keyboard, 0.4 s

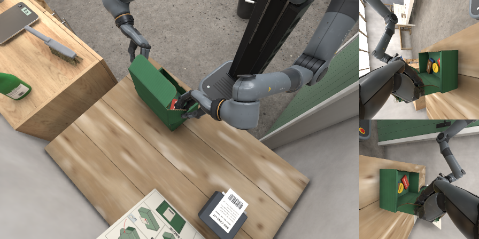R -177 587 432, -27 67 -69, 94 2 -34, 0, tips 16 38 123, 24 52 124, 6 54 124, -13 55 121. L 2 589 236, -71 67 -21, 26 -3 -97, 0, tips 17 -37 123, 24 -51 124, 6 -53 124, -13 -54 122. Base. Camera 754, -2 94 34, 100 2 0

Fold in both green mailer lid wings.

R> d15 f1 s5 k2 e11 l2 L> a3 f2 w15 i2 q11 j3
